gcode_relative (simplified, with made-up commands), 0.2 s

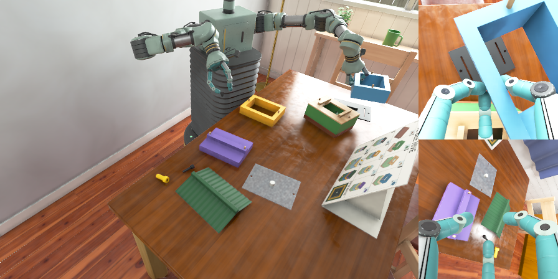R 504 -326 278, 76 -7 -64, 28 -87 42, 50, tips 0 -33 146, 28 17 146, -28 17 146. L 649 368 191, 13 48 -87, 74 54 41, 16, tips 0 26 146, 8 -8 142, -6 -10 142. Base. Camera 1231 -853 807, -62 39 -68, 51 86 3

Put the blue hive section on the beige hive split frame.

T1 G91 G1 X0.3 Y-0.4 Z-0.3 A0.0 B0.0 C0.0 S50.1
T2 G91 G1 X1.1 Y-3.7 Z-0.4 A0.1 B0.2 C-5.2 S1.4
